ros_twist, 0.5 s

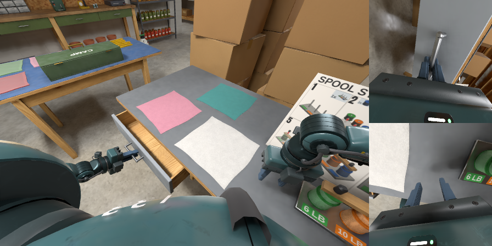R 350 -165 873, 1 0 -100, 0 -100 0, 45. L 378 364 701, 80 -44 -40, 35 -19 92, 10. Base. Head 18 46. Camera 106 25 1285, 66 22 -72, 31 -95 0

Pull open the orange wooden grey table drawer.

right_twist: {linear: {x: 0.000, y: 0.000, z: 0.000}, angular: {x: 0.00, y: 0.00, z: 0.00}}
right_gripper: {position: 0.045}
left_twist: {linear: {x: -0.088, y: 0.048, z: 0.000}, angular: {x: 0.00, y: 0.00, z: 0.00}}
left_gripper: {position: 0.000}
cmd_vel: {linear: {x: 0.000, y: 0.000}, angular: {z: 0.000}}
head: {pan: 0.00, tilt: 0.00}
